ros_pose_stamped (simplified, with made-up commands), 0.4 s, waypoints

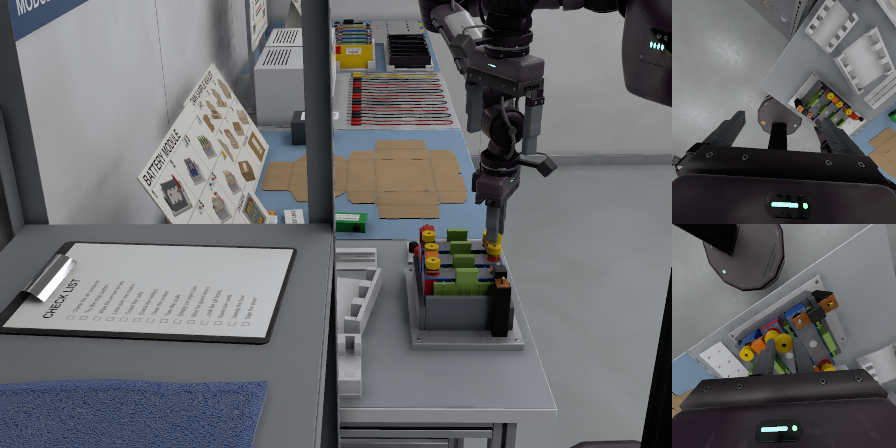R 365 -161 179, 0 0 -100, 86 51 -1, 24. L 512 -5 438, 0 0 -100, 0 -100 0, 110. Base. Camera 1296 849 829, -46 -78 -42, -86 51 -2
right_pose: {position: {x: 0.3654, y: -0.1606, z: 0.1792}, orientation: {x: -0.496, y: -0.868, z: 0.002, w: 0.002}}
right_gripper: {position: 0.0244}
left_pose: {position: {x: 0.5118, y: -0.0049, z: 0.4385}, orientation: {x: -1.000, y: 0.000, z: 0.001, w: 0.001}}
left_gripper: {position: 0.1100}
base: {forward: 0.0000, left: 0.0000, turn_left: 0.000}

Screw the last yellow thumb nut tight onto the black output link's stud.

right_pose: {position: {x: 0.3806, y: -0.1300, z: 0.1665}, orientation: {x: -0.405, y: -0.915, z: -0.002, w: 0.003}}
right_gripper: {position: 0.0147}
left_pose: {position: {x: 0.5112, y: -0.0055, z: 0.4390}, orientation: {x: -1.000, y: 0.000, z: 0.001, w: 0.001}}
base: {forward: -0.0004, left: 0.0001, turn_left: 0.000}
